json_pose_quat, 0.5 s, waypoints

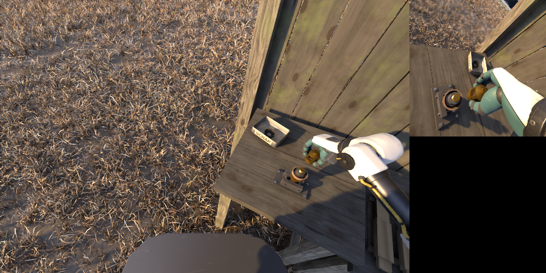R 428 -393 164, 1 -1 -100, 96 27 1, 31, tips 15 23 124, 24 68 125, 6 69 126, -10 41 57, -21 41 51. Base. Camera 67 -6 737, 63 1 -78, 1 -100 0
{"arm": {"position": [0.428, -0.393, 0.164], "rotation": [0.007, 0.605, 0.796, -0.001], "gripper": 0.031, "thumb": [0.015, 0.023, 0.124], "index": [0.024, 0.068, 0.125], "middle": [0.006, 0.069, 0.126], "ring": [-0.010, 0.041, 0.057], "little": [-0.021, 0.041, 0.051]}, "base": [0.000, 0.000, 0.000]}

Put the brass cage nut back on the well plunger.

{"arm": {"position": [0.397, -0.365, 0.153], "rotation": [0.002, 0.508, 0.861, 0.002], "gripper": 0.016, "thumb": [0.016, 0.038, 0.121], "index": [0.023, 0.061, 0.124], "middle": [0.006, 0.060, 0.123], "ring": [-0.010, 0.042, 0.056]}}
